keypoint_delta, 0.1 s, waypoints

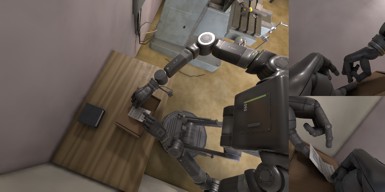R 24 737 191, -43 80 -42, -57 -61 -55, 0, tips 21 44 80, 18 45 124, 6 44 74, -10 41 66, -22 38 59. L 77 700 134, -58 49 65, 46 86 -24, 20, tips 15 -21 125, 15 -68 126, 6 -43 74, -10 -40 66, -22 -39 60. Base. Camera 869, 9 94 33, 100 -10 0

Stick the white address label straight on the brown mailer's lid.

R500504502499501500499501500t500500500i499502500m501500501r500500500l500500501 L500500498500496504505504502t500497500i499500500m500500500r500500500l501500499 B500500500
